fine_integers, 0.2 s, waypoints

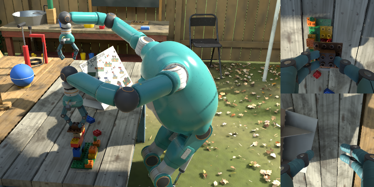R 522 -397 280, 1 0 -100, 95 -32 1, 54, tips 0 -36 146, 12 35 147, -12 34 146. L 527 214 171, -2 1 -100, 94 -33 -3, 25, tips 0 21 144, 12 -22 146, -12 -21 146. Base. Camera 542 1441 887, -22 -87 -43, -97 25 0
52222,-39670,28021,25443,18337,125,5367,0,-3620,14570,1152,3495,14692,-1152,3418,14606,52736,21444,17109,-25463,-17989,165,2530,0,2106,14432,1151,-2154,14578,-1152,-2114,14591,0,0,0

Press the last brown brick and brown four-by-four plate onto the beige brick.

52256,-39692,27982,25441,18338,114,5355,0,-3615,14576,1151,3485,14699,-1151,3403,14598,52510,21605,16713,-25432,-17941,256,1056,0,-333,13319,1152,-224,13915,-1152,-83,13853,4,1,1
